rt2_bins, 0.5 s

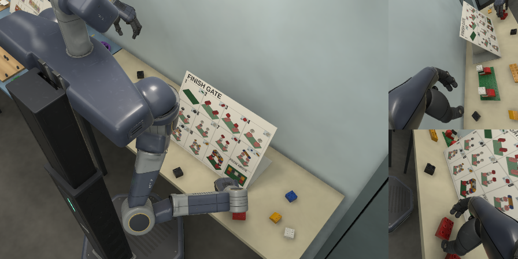R 214 -355 46, 0 0 -100, 62 79 0, 59, tips 15 9 124, 24 84 125, 6 84 125, -10 41 65, -21 39 59. L 406 319 311, 0 0 -100, -50 87 0, 42, tips 15 -18 125, 24 -75 125, 6 -75 125, -10 -41 66, -21 -39 59. Base. Camera -324 -727 1328, 44 41 -80, 68 -73 -1

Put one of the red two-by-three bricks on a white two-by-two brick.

0 128 128 106 128 128 128 138 128 134 128 128 121 128 128 121 128 128 128 128 128 128 128 128 128 128 128 128 128 143 128 128 128 128 128 128 128 128 128 128 128 128 128 128 128 128 128 128
